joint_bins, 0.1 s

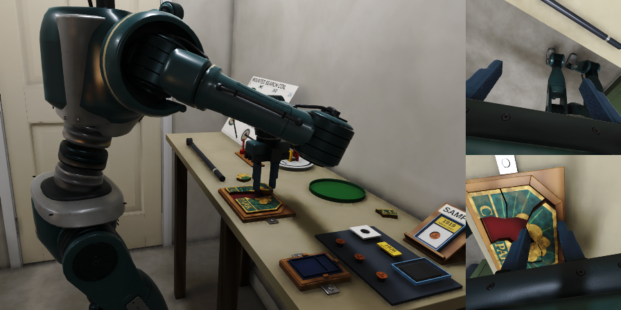R joints 63 42 -78 115 -110 92 -11, 384 -147 43, -1 0 -100, 99 -14 -1, 39. L joints 110 72 -83 129 -69 106 -120, 317 281 277, 1 1 -100, 0 -100 -1, 110. Torso joints 429. Base. Camera -212 -828 392, 56 78 -29, 82 -57 5

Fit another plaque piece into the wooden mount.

128 128 127 128 126 128 128 76 128 128 128 128 128 128 128 255 128 128 128 128
